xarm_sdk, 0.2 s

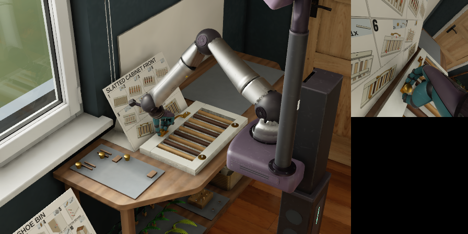R 594 -81 54, -1 -1 -100, 15 -99 1, 29, tips 15 25 124, 23 68 125, 6 68 125, -10 40 66, -22 39 59. Base. Camera -540 1453 1382, 47 -69 -55, -83 -56 -1
arm.set_servo_cartesian([594.1, -81.3, 54.0, 179.7, 0.4, 8.6])
arm.set_gripper_position(254)
arm.move_thumb(14.9, 24.7, 124.5)
arm.move_index(23.4, 68.4, 125.1)
arm.move_middle(6.4, 68.3, 125.5)
arm.move_ring(-9.9, 40.2, 66.2)
arm.move_little(-21.6, 38.7, 59.3)
base.move(0.0, 0.0, 0.0)

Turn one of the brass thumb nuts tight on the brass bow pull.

arm.set_servo_cartesian([594.2, -81.4, 54.5, 179.7, 0.3, 8.4])
arm.set_gripper_position(169)
arm.move_thumb(14.9, 29.6, 124.5)
arm.move_index(23.4, 64.5, 125.1)
arm.move_middle(6.4, 62.5, 125.5)
arm.move_ring(-9.9, 40.4, 65.5)
arm.move_little(-21.5, 38.7, 59.4)
base.move(0.0, -0.1, 0.0)
